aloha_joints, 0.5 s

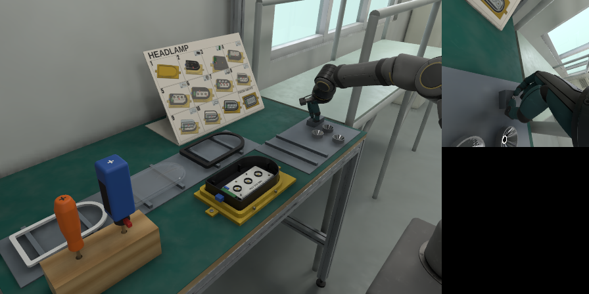R joints 47 49 34 69 -62 45 46, 573 -318 19, -12 -13 -98, 73 -68 0, 4, tips 15 28 91, 15 51 92, 6 37 62. Torso joints 419. Base. Camera 114 643 507, 59 -63 -51, -73 -69 1
[0.826, 0.853, 0.590, 1.208, -1.091, 0.789, 0.807, 0.05, 0.015, 0.028, 0.091, 0.015, 0.051, 0.092, 0.006, 0.037, 0.062, 0.419, 0.000, 0.000, 0.000]

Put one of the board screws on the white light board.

[0.825, 0.854, 0.590, 1.208, -1.091, 0.789, 0.808, 0.00, 0.015, 0.033, 0.090, 0.014, 0.051, 0.092, 0.006, 0.037, 0.062, 0.419, 0.000, 0.000, 0.000]
